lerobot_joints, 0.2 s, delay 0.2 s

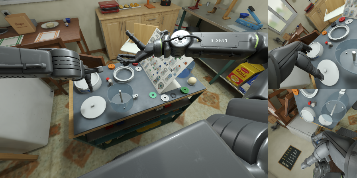R joints 128 75 -129 129 -21 15 -58, 475 -126 402, 47 79 38, 9 39 -92, 81, tips 13 -10 103, 18 89 104, 3 90 105, -11 90 102, -24 88 86. L joints 122 27 -119 123 69 -67 101, 472 50 265, 0 0 -100, -100 0 0, 81, tips 13 10 103, 18 -89 104, 3 -90 105, -11 -90 102, -24 -88 86. Torso joints 774. Base. Head -22 54. Camera 122 -28 615, 55 -22 -81, -37 -93 0
{"right_j1.pos": 128.1, "right_j2.pos": 74.7, "right_j3.pos": -129.5, "right_j4.pos": 128.7, "right_j5.pos": -21.5, "right_j6.pos": 14.6, "right_j7.pos": -58.4, "right_grip.pos": 100, "right_thumb_x.pos": 12.7, "right_thumb_y.pos": -10.4, "right_thumb_z.pos": 103.3, "right_index_x.pos": 17.7, "right_index_y.pos": 89.0, "right_index_z.pos": 104.3, "right_middle_x.pos": 3.3, "right_middle_y.pos": 89.6, "right_middle_z.pos": 105.3, "right_ring_x.pos": -10.5, "right_ring_y.pos": 90.0, "right_ring_z.pos": 102.2, "right_little_x.pos": -23.7, "right_little_y.pos": 87.9, "right_little_z.pos": 85.7, "left_j1.pos": 122.5, "left_j2.pos": 27.1, "left_j3.pos": -118.5, "left_j4.pos": 122.9, "left_j5.pos": 68.7, "left_j6.pos": -67.3, "left_j7.pos": 101.2, "left_grip.pos": 100, "left_thumb_x.pos": 12.6, "left_thumb_y.pos": 10.3, "left_thumb_z.pos": 103.3, "left_index_x.pos": 17.7, "left_index_y.pos": -89.0, "left_index_z.pos": 104.3, "left_middle_x.pos": 3.3, "left_middle_y.pos": -89.5, "left_middle_z.pos": 105.3, "left_ring_x.pos": -10.5, "left_ring_y.pos": -90.1, "left_ring_z.pos": 102.1, "left_little_x.pos": -23.6, "left_little_y.pos": -87.9, "left_little_z.pos": 85.7, "t1.pos": 774.1, "forward.pos": 0.0, "left.pos": 0.0, "turn_left.pos": 0.0, "pan.pos": -21.7, "tilt.pos": 53.7}

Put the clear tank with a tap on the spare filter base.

{"right_j1.pos": 115.6, "right_j2.pos": 68.0, "right_j3.pos": -128.1, "right_j4.pos": 131.5, "right_j5.pos": 17.2, "right_j6.pos": -17.1, "right_j7.pos": -15.8, "right_grip.pos": 100, "right_thumb_x.pos": 12.5, "right_thumb_y.pos": -10.3, "right_thumb_z.pos": 103.3, "right_index_x.pos": 17.8, "right_index_y.pos": 89.0, "right_index_z.pos": 104.3, "right_middle_x.pos": 3.3, "right_middle_y.pos": 89.6, "right_middle_z.pos": 105.3, "right_ring_x.pos": -10.6, "right_ring_y.pos": 89.9, "right_ring_z.pos": 102.2, "right_little_x.pos": -23.7, "right_little_y.pos": 87.8, "right_little_z.pos": 85.8, "left_j1.pos": 122.5, "left_j2.pos": 27.2, "left_j3.pos": -118.5, "left_j4.pos": 122.9, "left_j5.pos": 68.7, "left_j6.pos": -67.3, "left_j7.pos": 101.2, "left_grip.pos": 100, "left_thumb_x.pos": 12.6, "left_thumb_y.pos": 10.3, "left_thumb_z.pos": 103.3, "left_index_x.pos": 17.7, "left_index_y.pos": -89.0, "left_index_z.pos": 104.3, "left_middle_x.pos": 3.3, "left_middle_y.pos": -89.5, "left_middle_z.pos": 105.2, "left_ring_x.pos": -10.5, "left_ring_y.pos": -90.1, "left_ring_z.pos": 102.1, "left_little_x.pos": -23.6, "left_little_y.pos": -87.9, "left_little_z.pos": 85.7, "t1.pos": 774.1, "forward.pos": 0.0, "left.pos": 0.0, "turn_left.pos": 0.0, "pan.pos": -21.7, "tilt.pos": 53.7}
